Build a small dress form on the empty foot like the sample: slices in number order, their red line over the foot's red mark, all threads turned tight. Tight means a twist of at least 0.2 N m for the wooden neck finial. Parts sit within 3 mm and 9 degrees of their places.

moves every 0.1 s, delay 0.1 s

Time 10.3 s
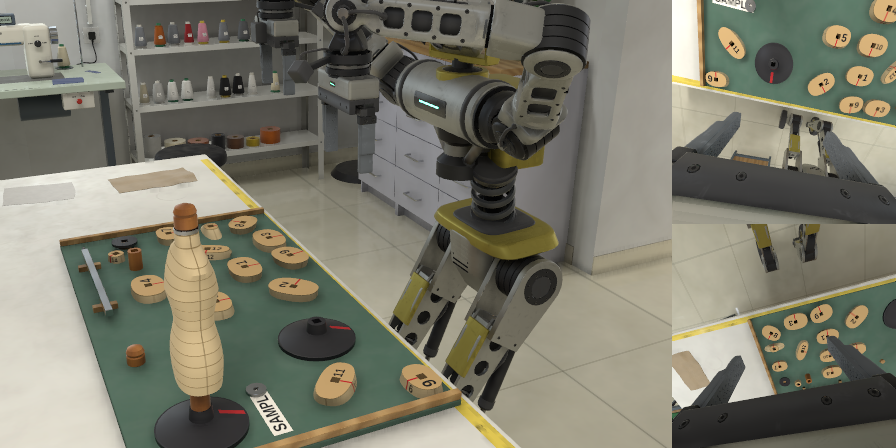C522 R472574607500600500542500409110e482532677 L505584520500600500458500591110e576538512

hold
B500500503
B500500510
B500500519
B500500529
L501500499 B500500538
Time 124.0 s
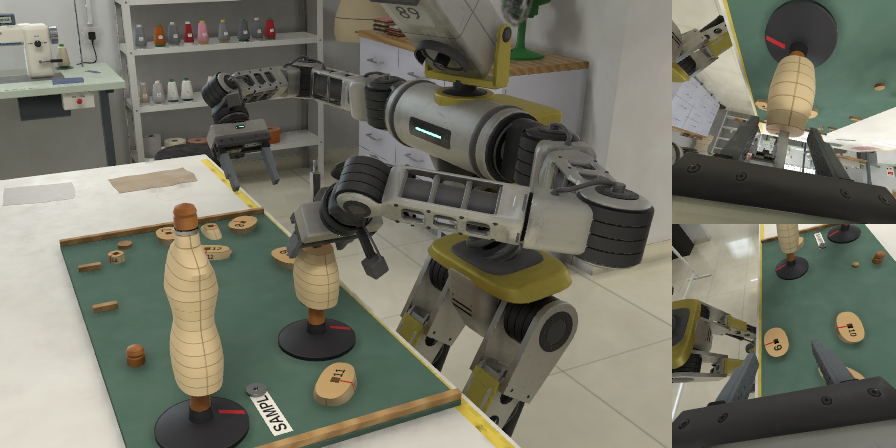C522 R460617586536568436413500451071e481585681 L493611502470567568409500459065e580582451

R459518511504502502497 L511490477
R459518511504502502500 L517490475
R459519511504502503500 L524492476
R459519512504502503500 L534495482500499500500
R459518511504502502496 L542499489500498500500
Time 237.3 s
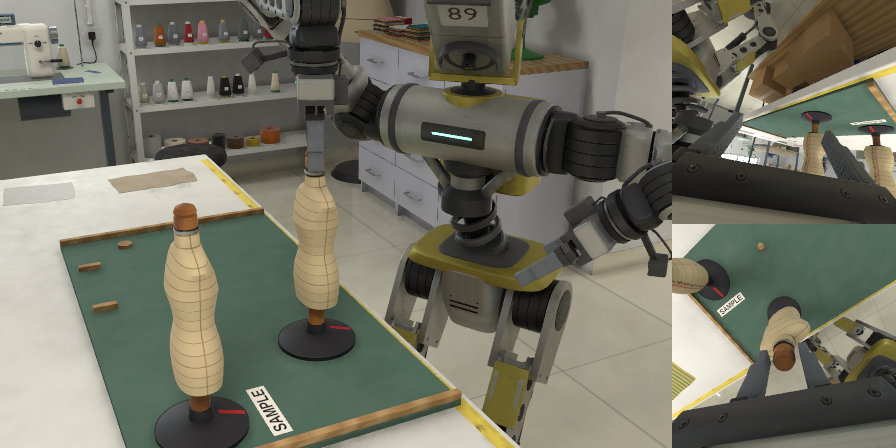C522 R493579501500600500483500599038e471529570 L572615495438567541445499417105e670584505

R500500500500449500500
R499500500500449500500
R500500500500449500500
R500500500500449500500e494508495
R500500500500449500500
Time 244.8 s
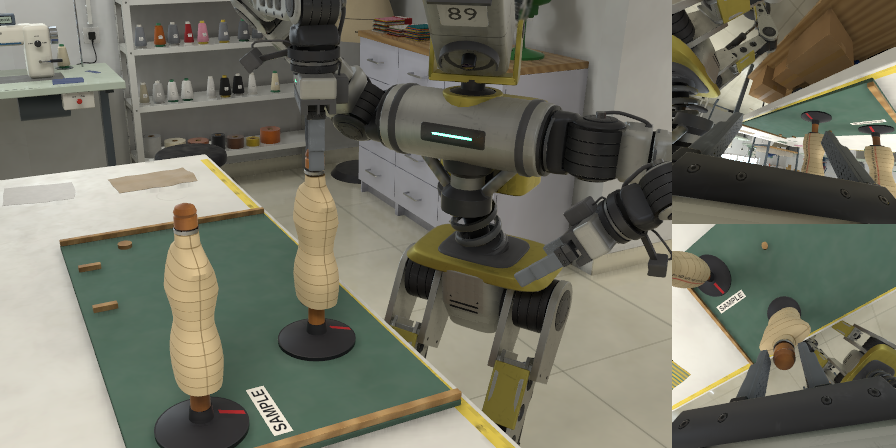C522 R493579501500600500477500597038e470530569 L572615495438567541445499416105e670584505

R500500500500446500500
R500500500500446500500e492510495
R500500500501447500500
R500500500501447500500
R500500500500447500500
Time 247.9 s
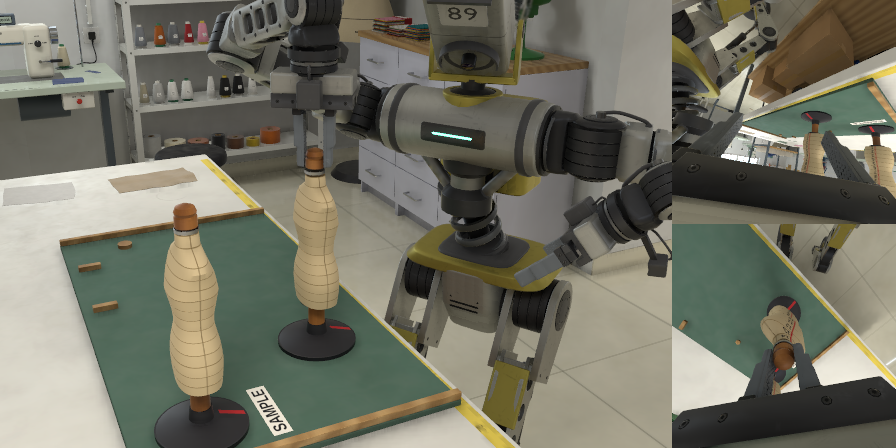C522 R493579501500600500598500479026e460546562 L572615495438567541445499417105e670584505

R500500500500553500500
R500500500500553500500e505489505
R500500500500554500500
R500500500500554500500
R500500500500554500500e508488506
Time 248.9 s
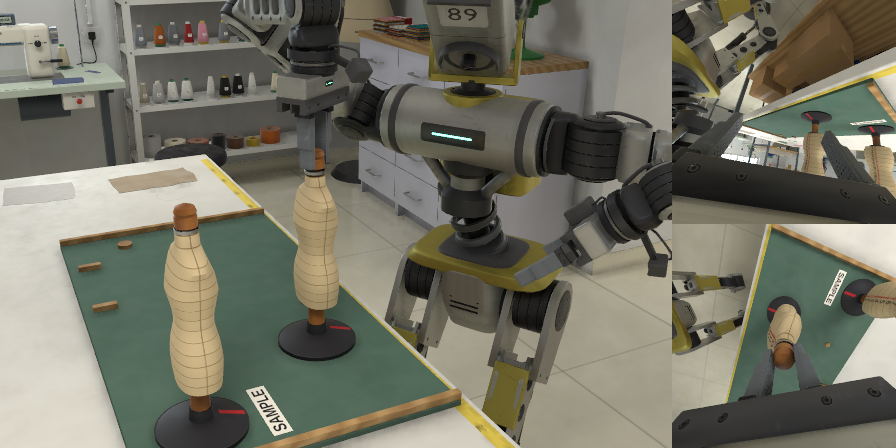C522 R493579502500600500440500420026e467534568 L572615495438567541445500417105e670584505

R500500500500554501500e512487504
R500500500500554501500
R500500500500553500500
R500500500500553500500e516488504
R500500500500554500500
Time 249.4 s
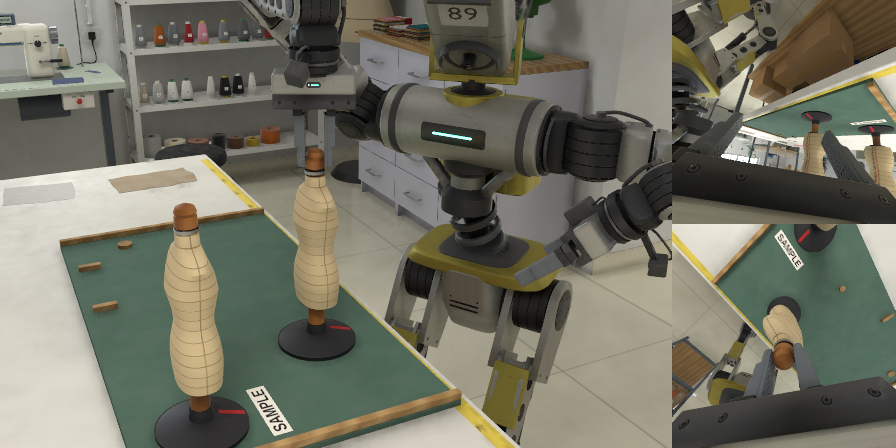C522 R493579502500600500400500510026e472527570 L572615495438567541445499417105e670584505

R500500500500554501500e507495501
R500500499500553501500e499500499
R499500500500554500500e498501499
R499500500500554500500e500500500
R500500500500554500500e501500500
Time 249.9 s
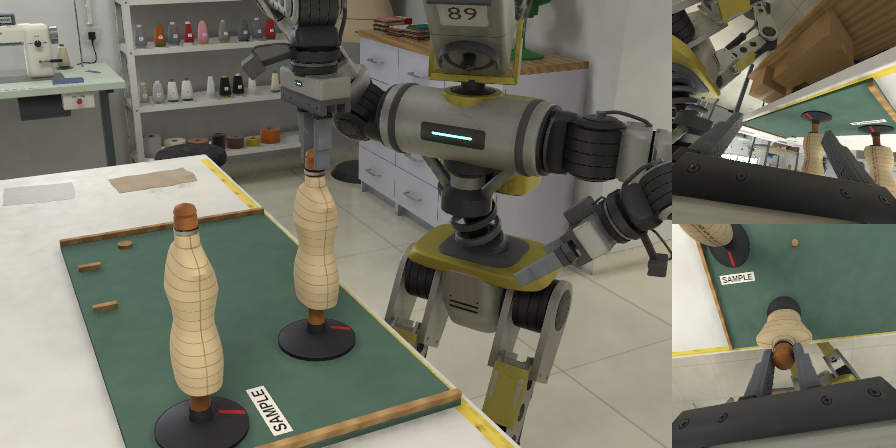C522 R493579501500600500456500590026e476525571 L572615495438567541445499417105e670584505

R500500500500554500500e500501500
R500500500500554500500e498501499
R500500500500554500500
R500501500500553500500
R500501500500552500500
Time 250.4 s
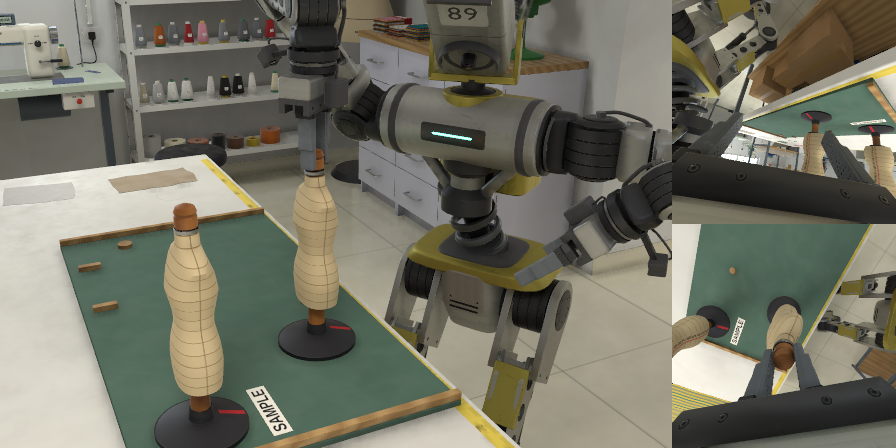C522 R493579501500600500553500585026e477524572 L572615495438567541445499417105e670584505

R500500500500536500500
hold
hold
R500500500500500500500
R500500500500500500512
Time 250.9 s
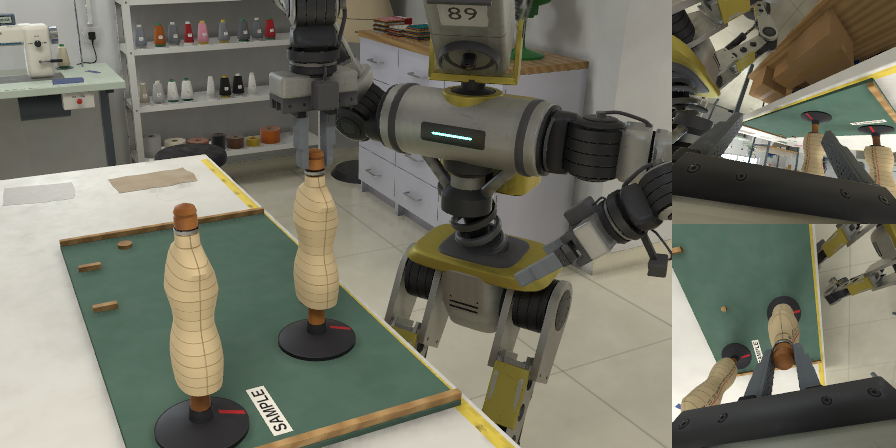C522 R493579501501600500588500547026e481521572 L572615495438567541445500417105e670584505

hold
hold
hold
R500500500500499500500
R500500500500482500500
R500500500500460500500
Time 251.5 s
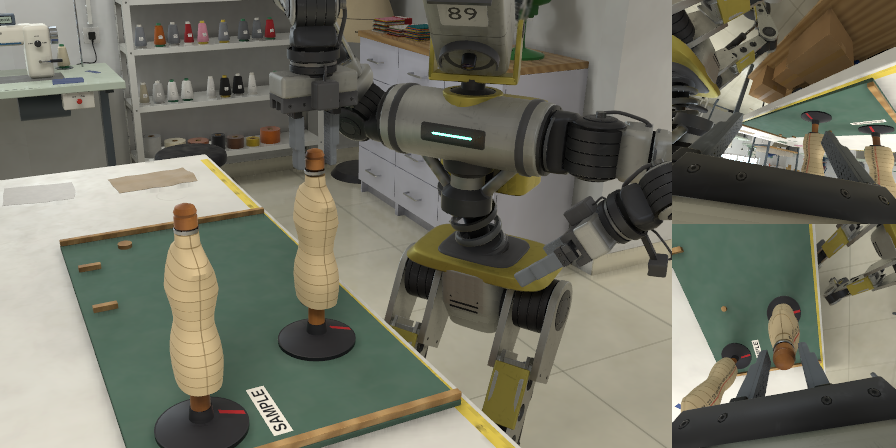C522 R493579501500600500588500548038e481521572 L572615495438567541445499417105e670584505

R500501500500449500500
R500500500500447500500
R500500500500447500500
R500500500500447500500
R500500500500447500500
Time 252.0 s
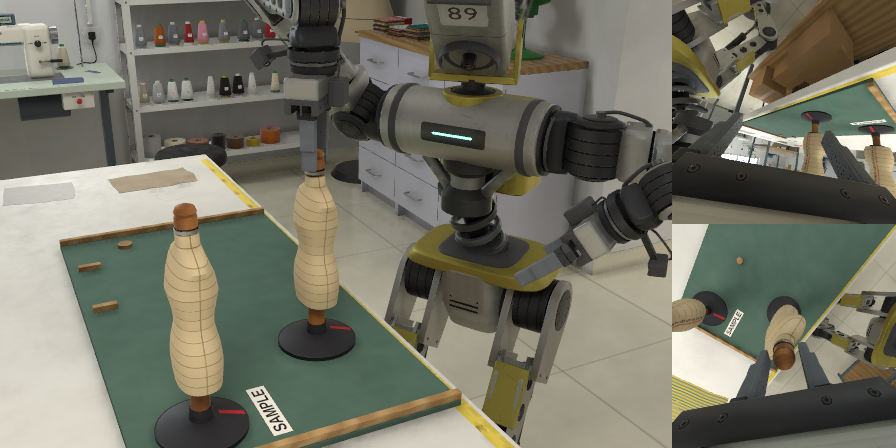C522 R493579502500600500518500598038e473527570 L572615495438567541445499417105e670584505

R500500500500447500500
R500500500500446500500
R500500500500446500500e492510496
R500500500500447500500
R500500500500447500500
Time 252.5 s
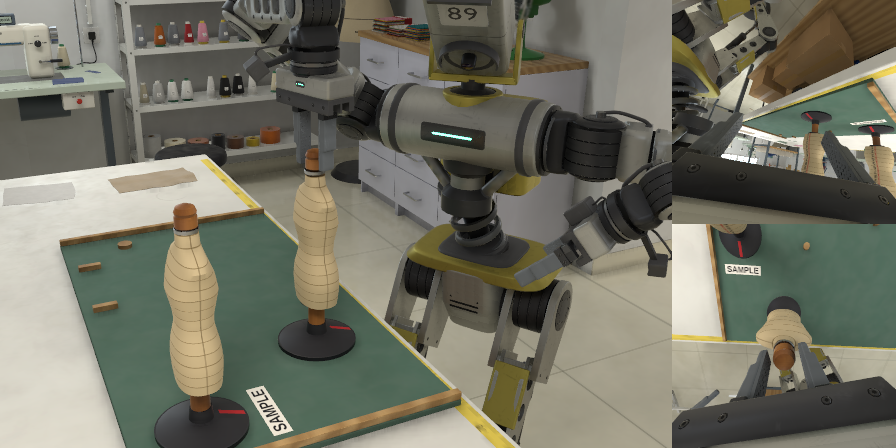C522 R493579501500600500426500567038e466534568 L572615495438567541445500416105e670584505

R500500499500447500500
R500501500500446500500
R500500500500446500500e494509496
R500500500500447500500
R500500500500447500500
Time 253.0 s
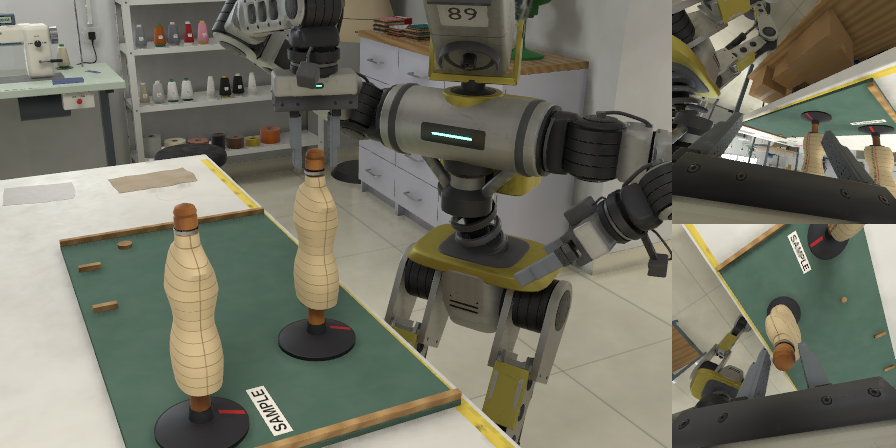C522 R493579501500600500404500473038e462540565 L572615495438567541445499416105e670584505

R500501500500446500500
R500500500501446500500e497508496
R500500500501447500500e501500499
R500500500500447500500
R500500500500447500500e500500501
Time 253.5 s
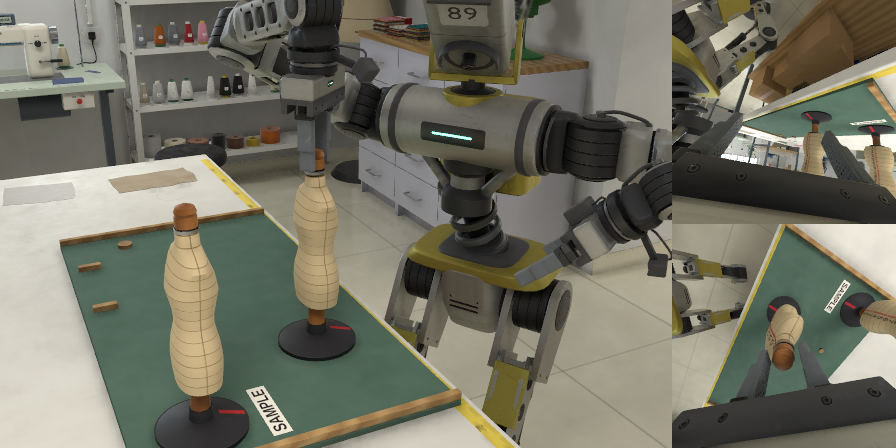C522 R493579501500600500472500404038e460544562 L572615495438567541445499417105e670584505

R500500500500446500500e501499501
R501500500500446500500e501498501
R500500500500447500500e500500500
R500500500500447500500e500501499
R500500500500446500500e500500500
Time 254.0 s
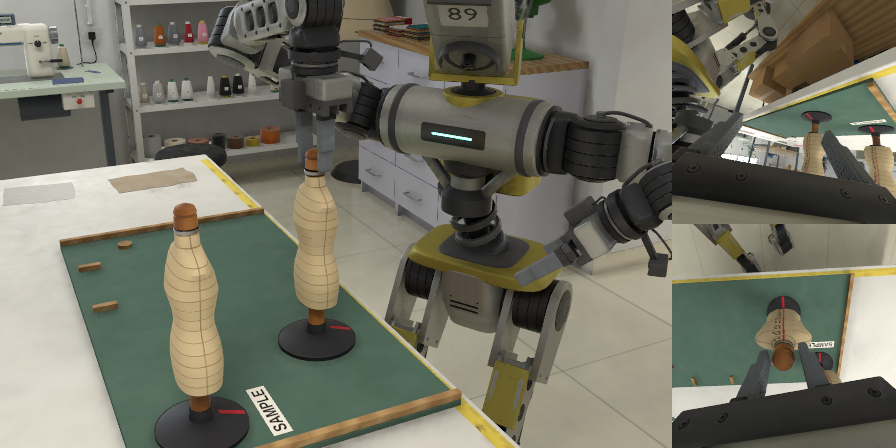C522 R493579501500600500566500425038e460544562 L572615495438567541445499416105e670584505

R500500500501448500500
R500500500501465500500
R500500500500486500500
R500500500
hold
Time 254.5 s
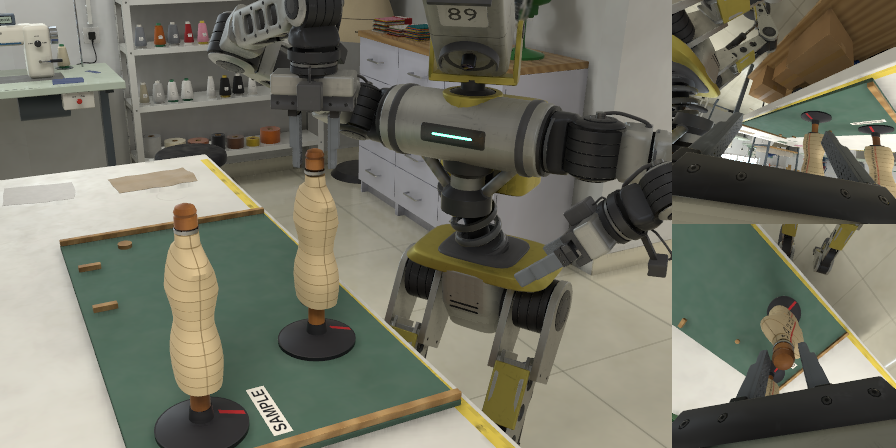C522 R493579501500600500599500488038e460546561 L572615495438567541445499417105e670584505

R500500500500500500462
hold
hold
hold
R500500500500502500500
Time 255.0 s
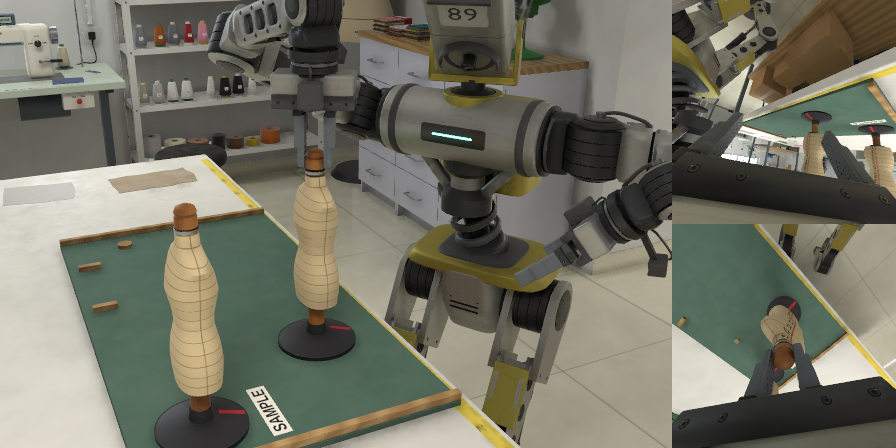C522 R493579501500600500599500488025e460546561 L572615495438567541445499417105e670584505

R500500500500519500500
R500500500500540500500e503490505
R500500500500551500500
R500500500500553500500
R500500500500553500500e506489506
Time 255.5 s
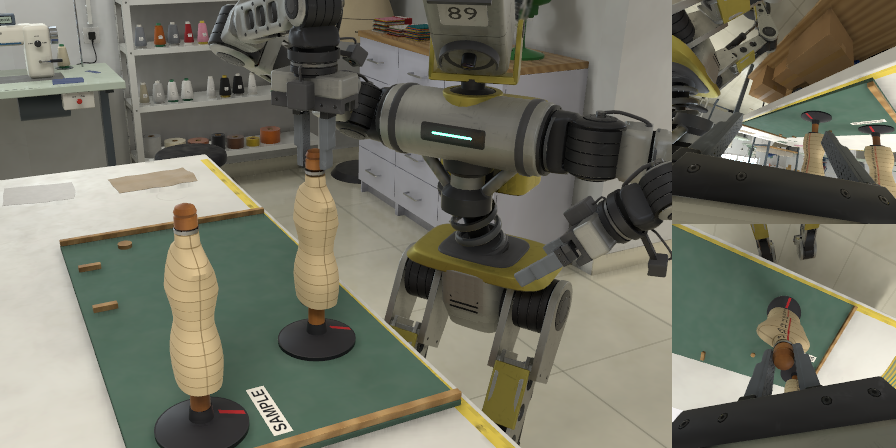C522 R493579501500600500582500442025e461543563 L572615495438567541445499417105e670583505

R500500500500553500500
R500500500500554500500
R500500500500554500500e507488506
R500500500500554500500
R500500500500554500500
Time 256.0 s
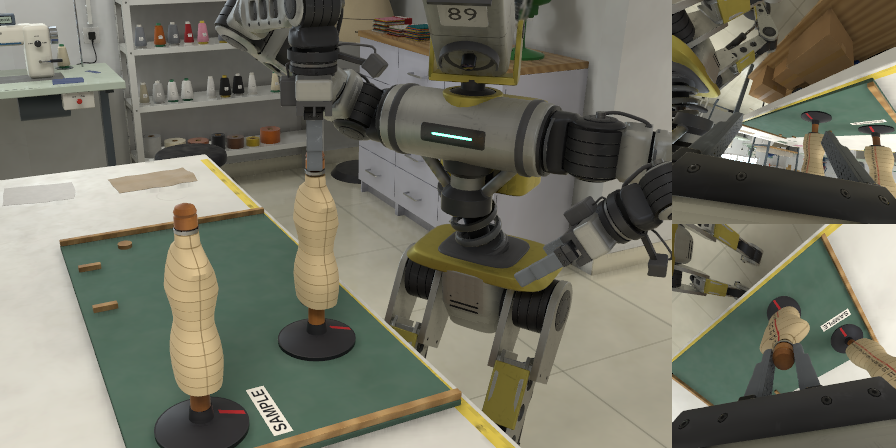C522 R493579501500600500494500400025e464537566 L572615495438567541445500416105e670584505

R500500500500553500500e510487505
R500500500500553501500
R500500500500554501500
R500500500500554500500
R500500500500554500500e514487505
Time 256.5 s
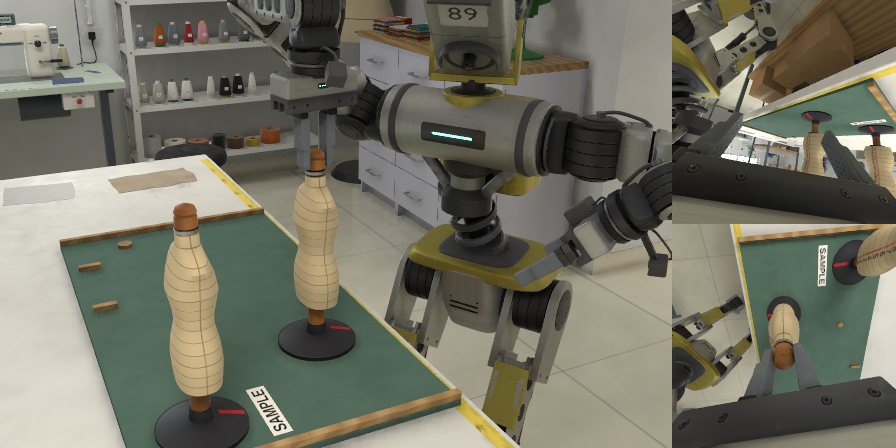C522 R493579502500600500412500452025e469531569 L572615495438567541445499417105e670584505

R500500500500554501500
R500500500500553501500
R499500500500553500500e509493502
R500500500500554500500e505496501
R500500500500554501500e502498500
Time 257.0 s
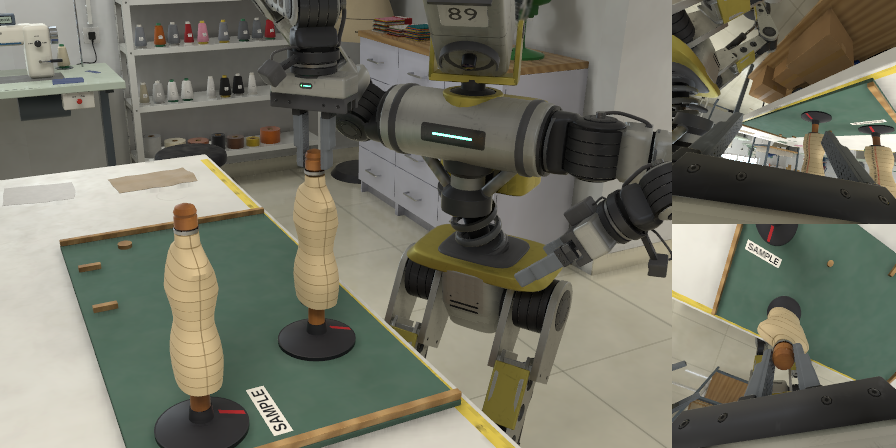C522 R493580502501600500413500550025e475525571 L572615495438567541445499417105e670584505

R500500500500554501500e500500499
R499500500500554500500e499502499
R499500500500553500500e499501499
R500500500500553500500e500500499
R500500500500554500500e500500499
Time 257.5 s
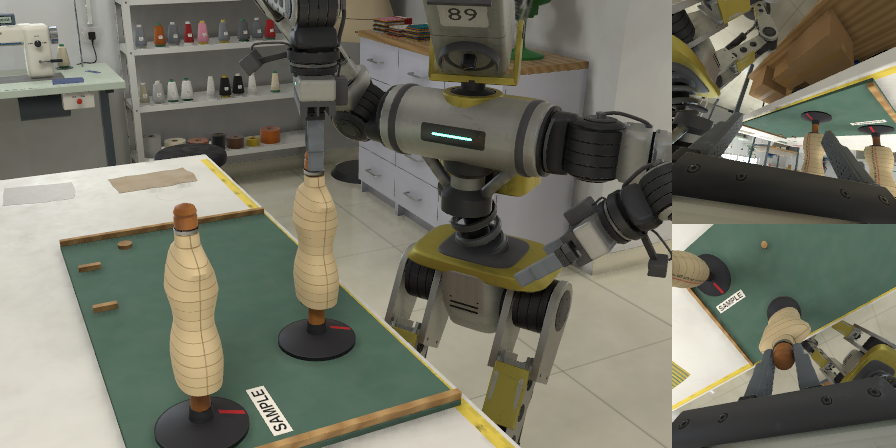C522 R493580501500600500496500600025e476525571 L572615495438567541445500417105e670584505

R500500500500554500500
R500501500500554500500
R500501500500552500500
R500500500500535501500
R500500500500514500500
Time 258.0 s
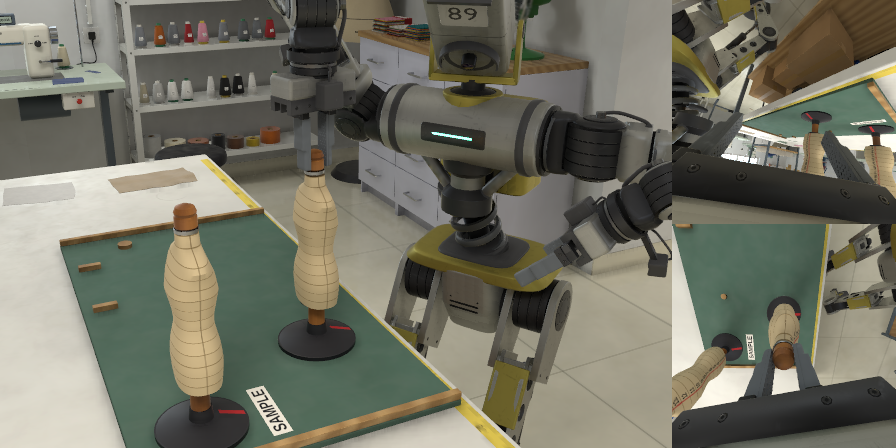C522 R493580502500600500583500556025e480522572 L572615495438567541445499417105e670584505

R500500500500503500500
hold
R500500500500500500512
hold
hold
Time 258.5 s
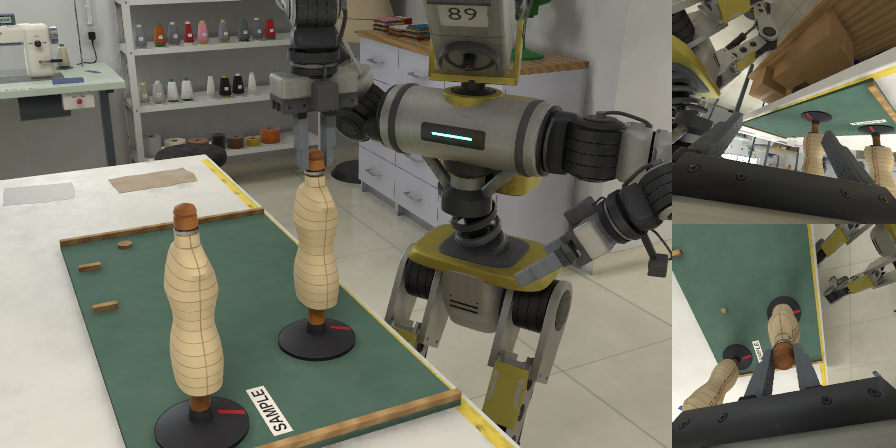C522 R493580501500600500589500545029e481521572 L572615495438567541445499417105e670584505

hold
R500500500500498500500
R500500500500481500500
R500500500500460500500
R500501500500449500500
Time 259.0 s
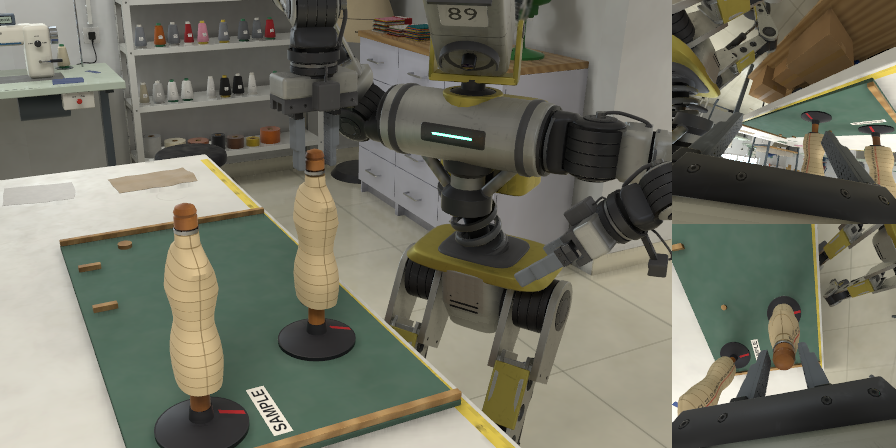C522 R493580501500600500583500555037e480522572 L572615495438567541445499417105e670584505

R500500500500447500500
R500500500500446500500
R500500500500446500500
R500500500500446500500
R500500500500446500500e490510495
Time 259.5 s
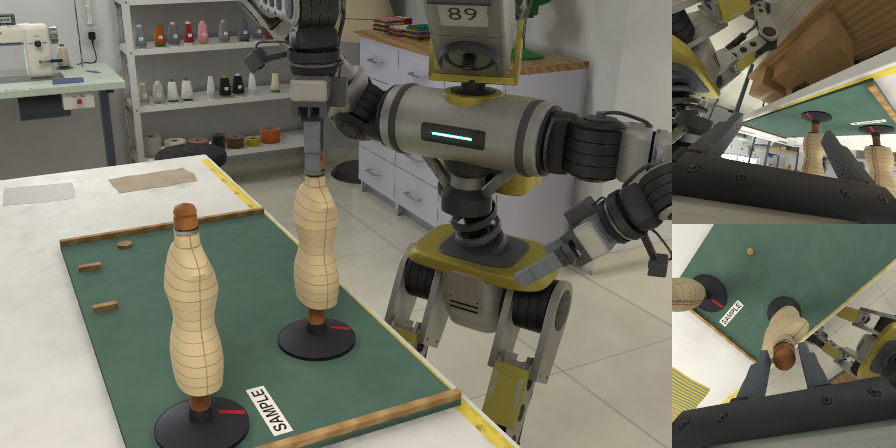C522 R493580502500600500499500600037e471529570 L572615495438567541445499417105e670584505

R500500500500446500500
R500500500500446500500
R500500500500446500500
R500500499500446500500
R500500500500446500500e494510495
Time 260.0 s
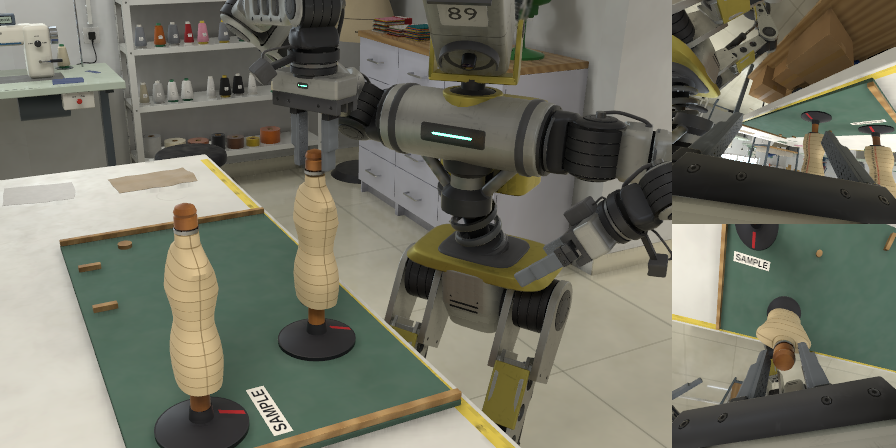C522 R493580502500600500414500551037e465535567 L572615495438567541445499417105e670584505

R500500500500446500500
R500500500500446500500
R500500500500446500500
R500500500500446500500e496509495
R500500500500446500500
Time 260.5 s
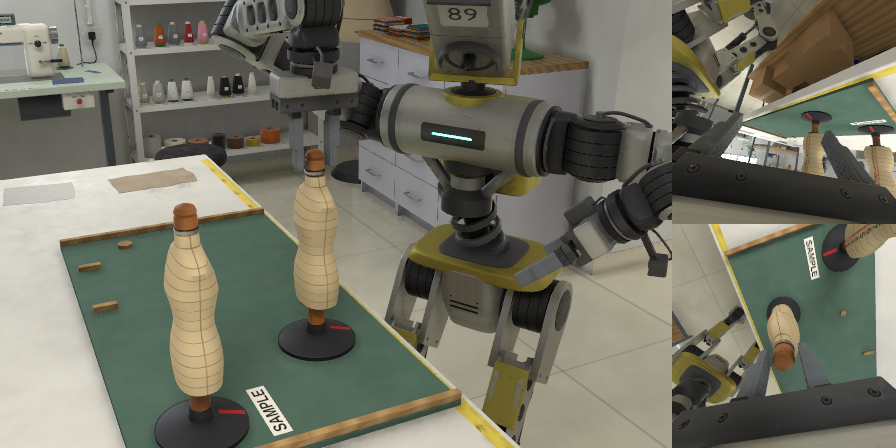C522 R493580501500600500412500453037e462542564 L572615495438567541445499416105e670584505

R500500500500446500500
R500500500500446500500e499502498
R500500500501446500500
R500500500500446500500e501498500
R500500500500446500500e501498501
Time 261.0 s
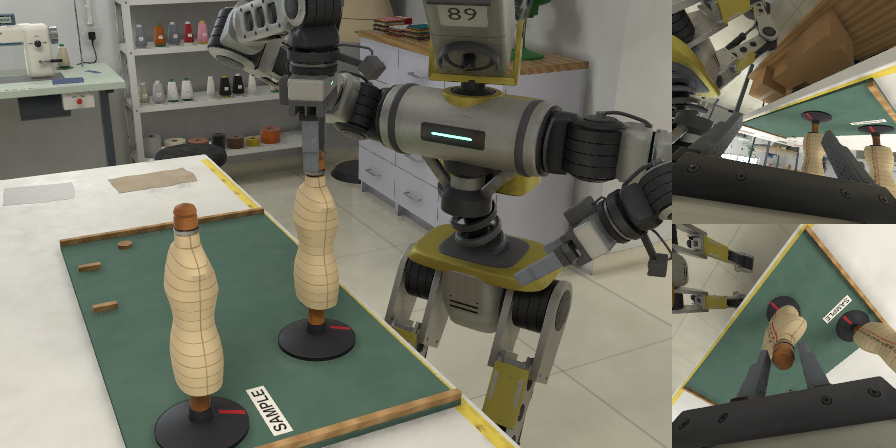C522 R493579502500600500495500400037e460545562 L572615495438567541445499417105e670584505

R500499500500447500500e501497501
R500500500500464500500e502496501
R500500500500486500500
R500500500500497500500
hold
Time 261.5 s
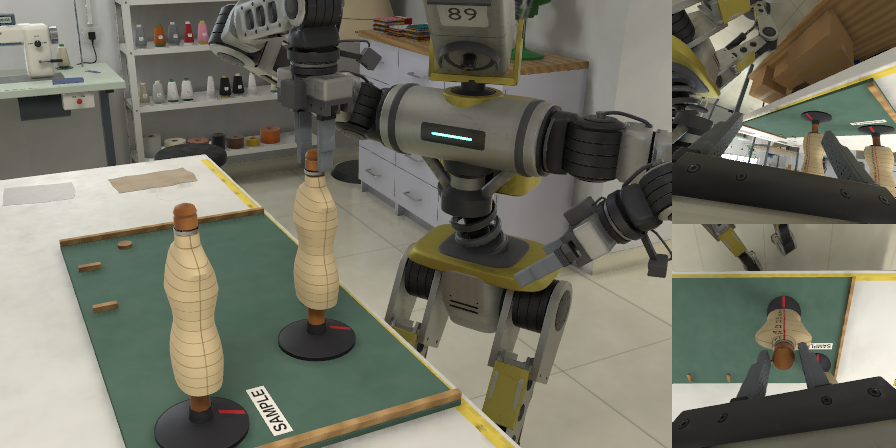C522 R493579501500600500563500422037e461544563 L572615495438567541445500417105e670584505

hold
R500500500500501500462
hold
R500500500500500500500
hold
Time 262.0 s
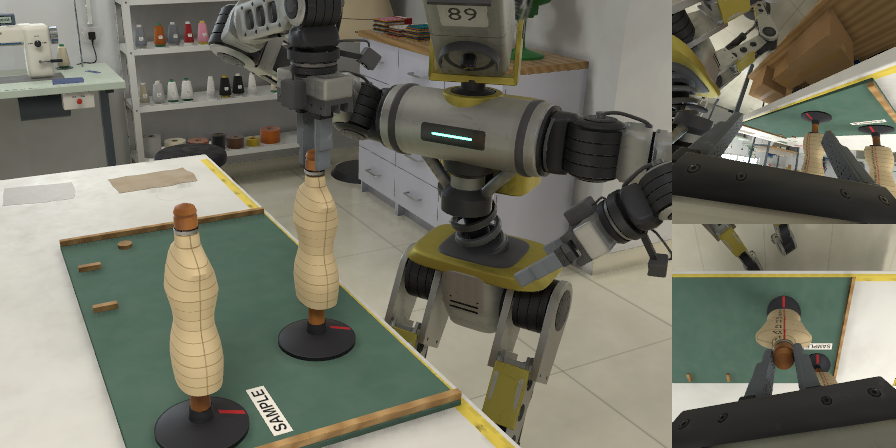C522 R493579501500600500563500422025e461544563 L572615495438567541445499417105e670584505

R500500500500508500500
R500500500500528500500
R500500500500544500500
R500500500500549500500e506489505
R500501500500550500500
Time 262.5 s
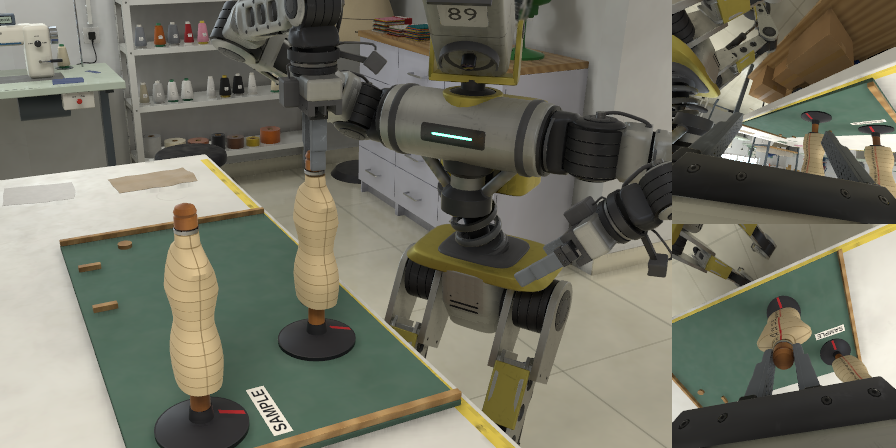C522 R493579501500600500530500405025e461542564 L572615495438567541445499417105e670584505

R500501500500551500500
R500501500500551500500e507488505
R500501500500551500500
R500501500500551500500
R500501500500551500500
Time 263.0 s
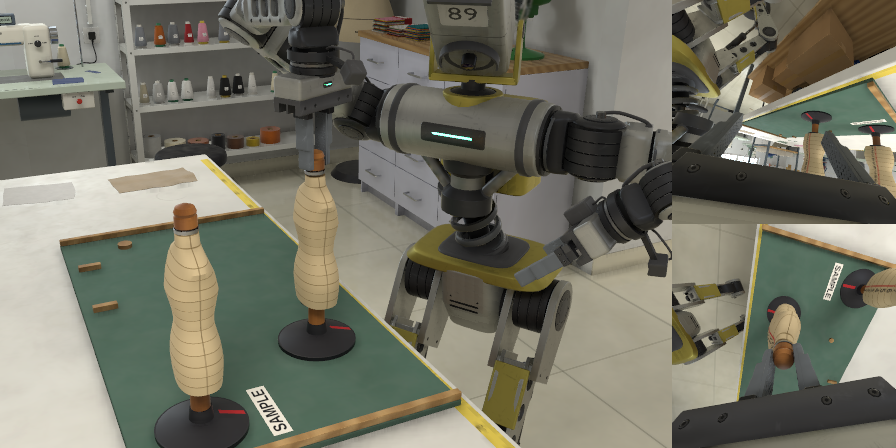C522 R493579502500600500432500427025e465536567 L572615495438567541445499417105e670584505

R500501500500551500500e510488505
R500501500500550500500
R500501500500550501500
R500501499500551501500
R500501499500551500500e514487504
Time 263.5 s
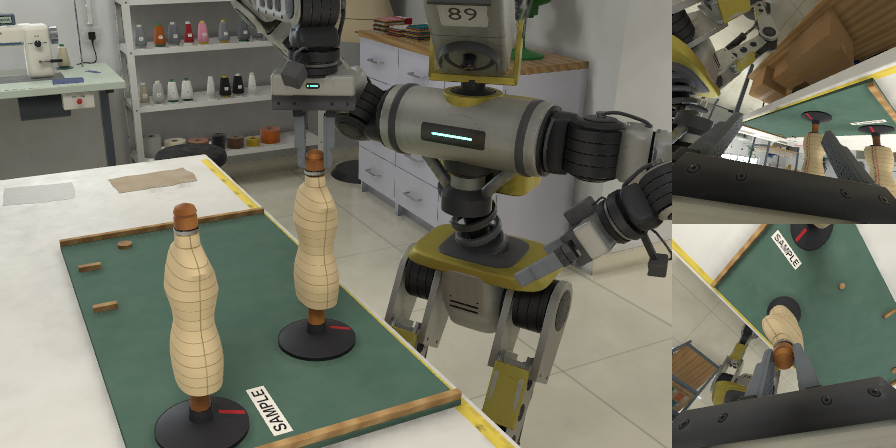C522 R493579502500600500401500514025e470530569 L572615495438567541445499417105e670584505

R500501500500551500500
R500501500500543500500
R500501500500523500500
hold
hold
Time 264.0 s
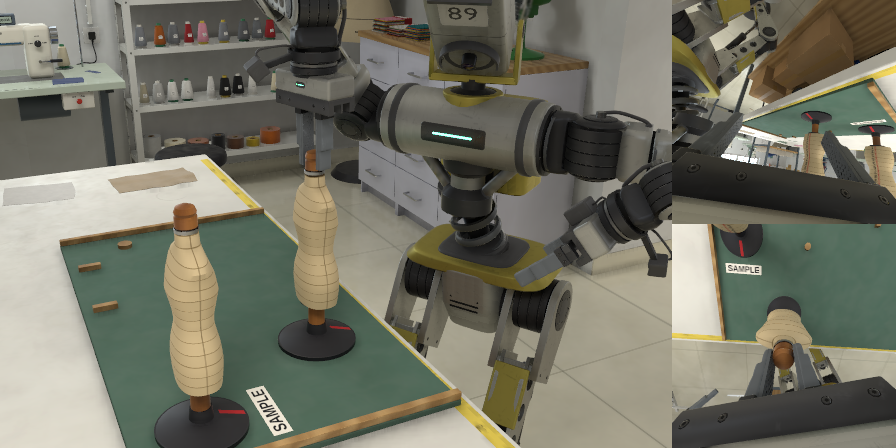C522 R493580502500600500432500574025e476525571 L572615495438567541445499417105e670584505

R500501500500506500500
R500501500500513500500
R500501500500516500500e498502499
R499501500500516500500
R499501500500516500500
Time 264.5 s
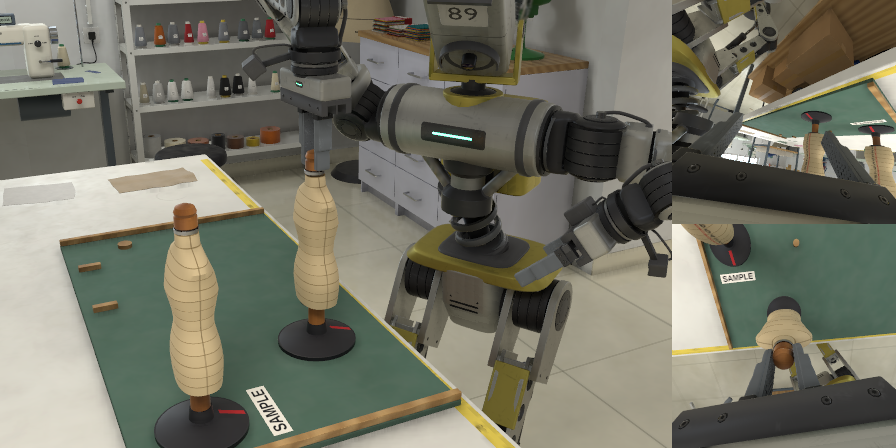C522 R493580502500600500448500585025e476525571 L572615495438567541445499416105e670584505

R500501500500516500500e499501499
R500501499500516500500e495504498
R499501499500516500500
R499501500500516500500
R500501500500516500500
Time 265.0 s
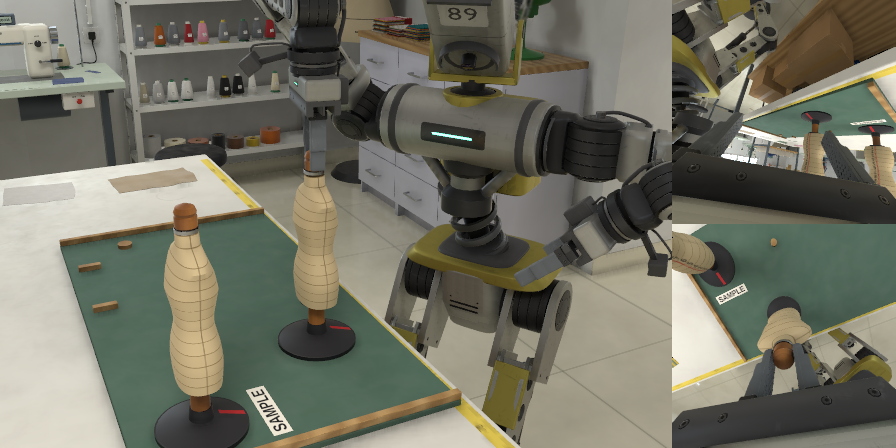C522 R493580501500600500477500597025e475525571 L572615495438567541445499416105e670584505

R500501500500516500500e500500499
R500501500500516500500e496503498
R499501500500516500500
R499501500500517500500
R500501499500517500500e500501499
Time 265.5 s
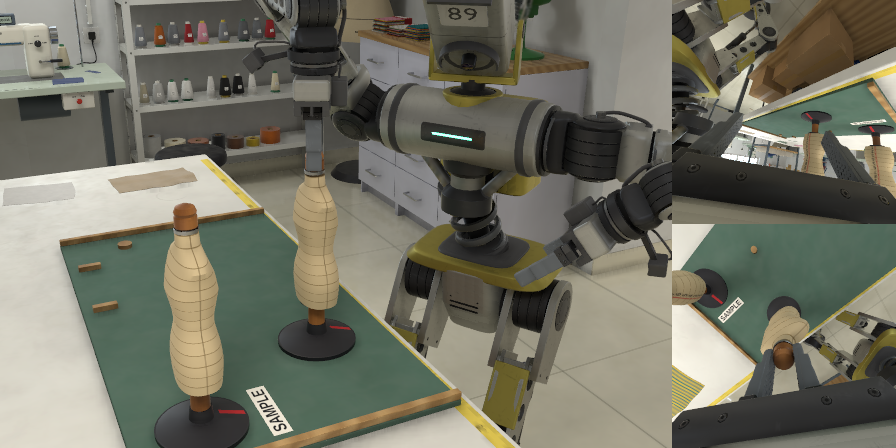C522 R493580502500600500506500600025e476525571 L572615495438567541445499417105e670584505

R500501500500516500500e496503498
R500501500500511500500
hold
hold
R500501499500500500516
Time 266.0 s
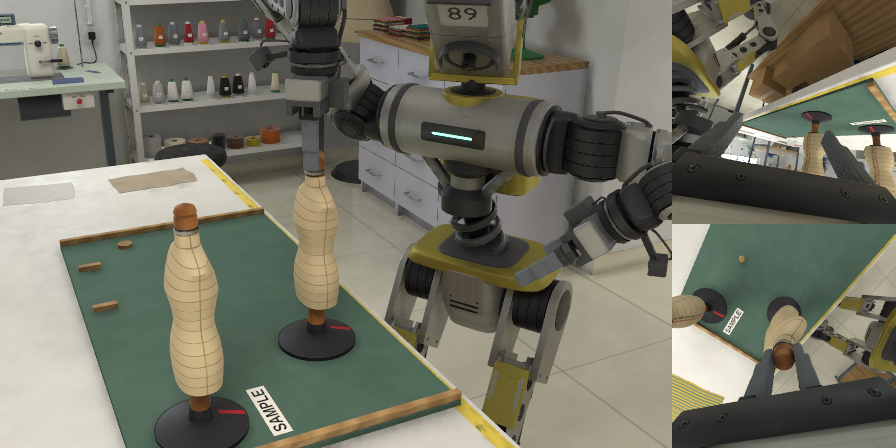C522 R493580502500600500524500597025e475525571 L572615495438567541445499417105e670584505

hold
hold
hold
R500499501
R500495500
R500491500
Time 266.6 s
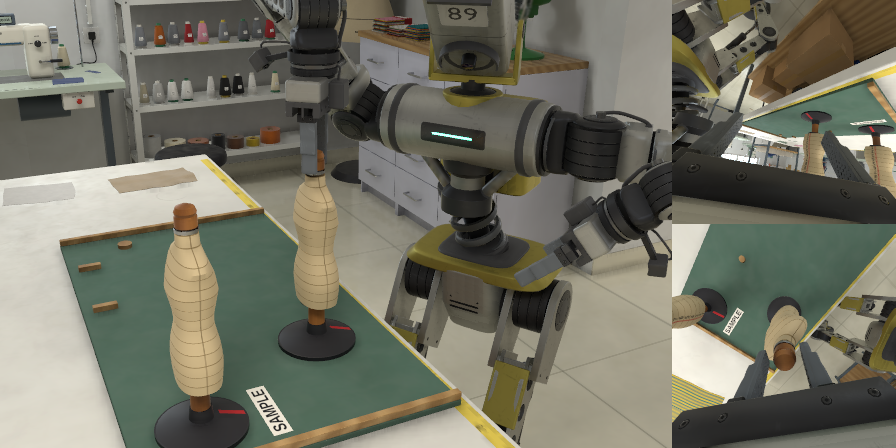C522 R493580501500600500524500597041e475525571 L572615495438567541445499417105e670584505

R500485502
R500479505
R499477513
R497478523
R496481534
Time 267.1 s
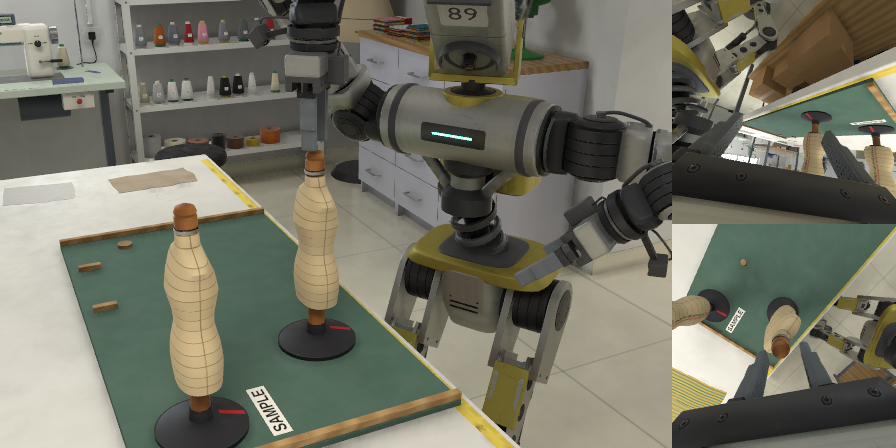C522 R493571504500600500524500597041e476523574 L572615495438567541445499417105e670584505

R496485542e486498536
R497489542e482504534
R497492536e485504529
R497494526
R498496516
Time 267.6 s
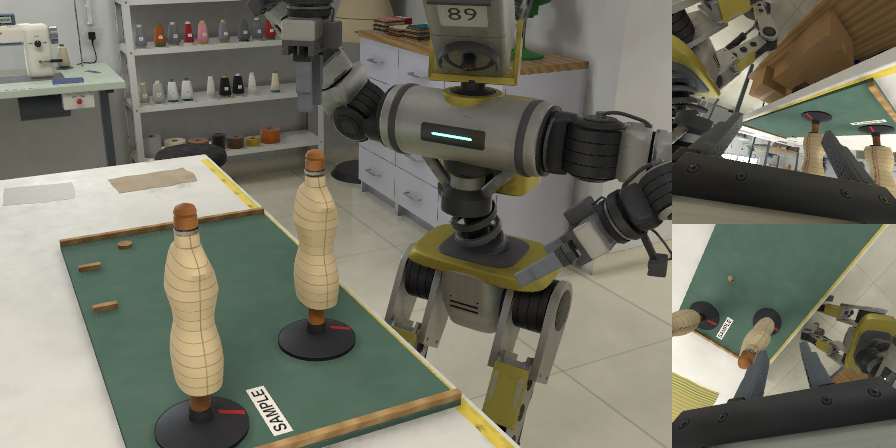C522 R491563524500600499524501597041e469523592 L572615495438567541445499417105e670584505

R499499507
R500500502
hold
hold
hold
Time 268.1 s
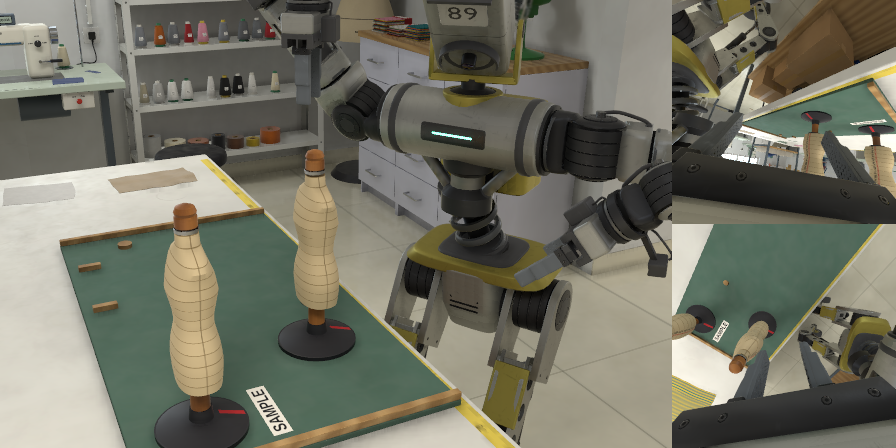C522 R490562529500600500524500597041e468523595 L572615495438567541445500417105e670584505

hold
hold
hold
hold
hold
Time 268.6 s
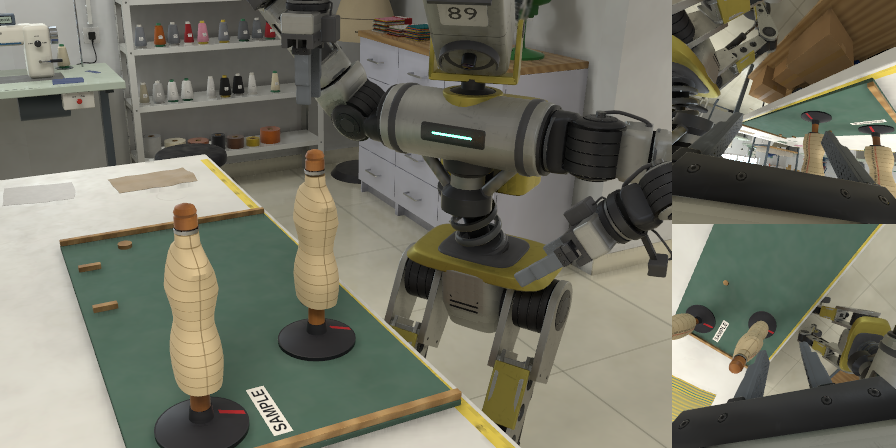C522 R490562529500600500524500597041e468523595 L572615495438567541445499417105e670584505

done
